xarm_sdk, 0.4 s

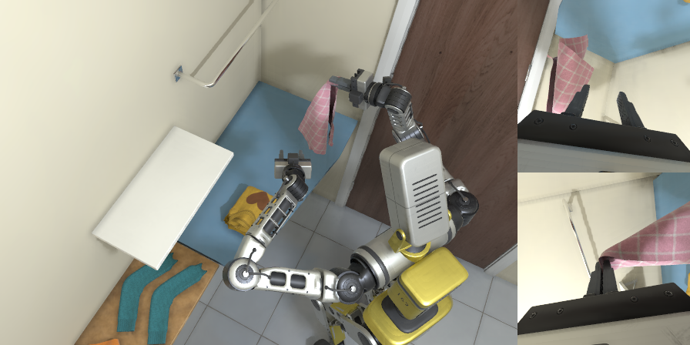R 534 -74 484, 90 35 -26, -24 -9 -97, 2. L 482 106 291, 73 -47 -50, 54 84 0, 51. Base. Camera -145 624 1554, 43 -27 -86, -53 -85 0
right.set_servo_cartesian([534.5, -74.5, 483.7, -104.8, 0.0, -68.9])
right.set_gripper_position(14)
left.set_servo_cartesian([482.4, 105.8, 291.2, 179.8, 59.9, 146.8])
left.set_gripper_position(390)
base.move(0.0, 0.0, 0.0)

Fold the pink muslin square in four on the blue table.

right.set_servo_cartesian([534.7, -74.7, 483.7, -104.8, 0.0, -68.9])
right.set_gripper_position(3)
left.set_servo_cartesian([482.5, 105.8, 291.1, 179.9, 59.9, 146.9])
base.move(-0.1, 0.1, 0.0)
